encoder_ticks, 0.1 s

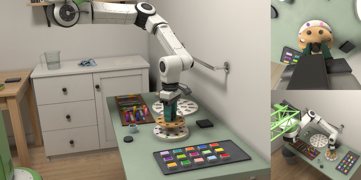R joints -20 88 124 93 -85 -56 151, 729 -177 844, 0 0 -100, 73 69 0, 37. Torso joints 487. Base. Camera 402 -1223 1334, 16 93 -32, 98 -19 -5
1825,3045,3455,3109,1080,1406,3765,37,487,0,0,2048

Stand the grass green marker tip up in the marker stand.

1825,3047,3453,3111,1078,1404,3767,37,487,0,0,2048
